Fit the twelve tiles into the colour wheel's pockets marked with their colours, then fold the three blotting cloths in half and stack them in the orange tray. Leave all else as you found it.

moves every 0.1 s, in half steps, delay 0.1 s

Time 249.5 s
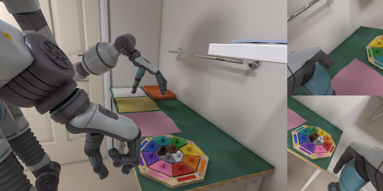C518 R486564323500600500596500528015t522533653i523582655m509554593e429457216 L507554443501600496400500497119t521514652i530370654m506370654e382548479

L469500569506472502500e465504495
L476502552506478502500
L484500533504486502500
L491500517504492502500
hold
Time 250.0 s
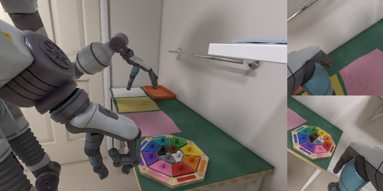C518 R486564323500600500596500528015t522533653i523582655m509554593e429457216 L500554460500600499404500473119t521514652i530370654m506370654e372549478

L500500500
hold
hold
Ri500501500
Rt499493502i500510502m499501506
Rt499478503i499526502m498510533
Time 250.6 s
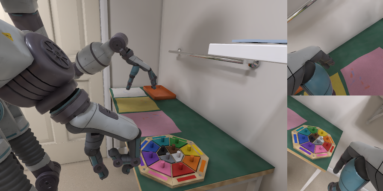C518 R486564323500600500596500528015t522533653i523583655m509554593e429458216 L499554460500600500404500472119t521514652i530370654m506370654e372549478

Rt500467501i502532501m497542556
Rt501465498i505530498m497570551
Rt501473496i507522497m499564527
Ri505514497m500532507
Rt500493498m501513499
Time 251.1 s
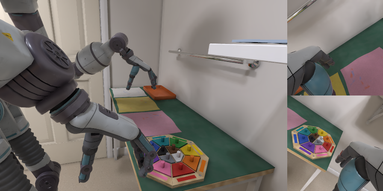C518 R486564323500600500596500528113t522491653i529626655m505623655e429458216 L499554460500600500404500472119t521514652i530370654m506370654e372549478

hold
hold
hold
R504502500
R508502497498502498500
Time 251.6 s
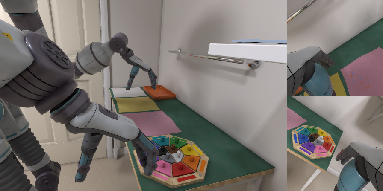C518 R486564323500600500596500528119t522486652i530630653m506630654e429458216 L499554460500600500404500472119t521514652i530370654m506370654e372549478

R510504497498504498500
R512504499498506498500
R516506499498506496500
R518506499498506494500
R518508501498506496500
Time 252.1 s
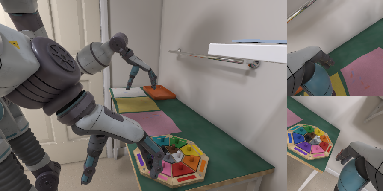C518 R490566322502600498597498524119t521486652i530630653m506630654e425464217 L499554460500600500404500472119t521514652i530370654m506370654e372549478

R520510504498508496500
R523512508498508496500
R523512510498508496500e471572520
R523512514500508496500e472574524
R524512522500508496500e478578530
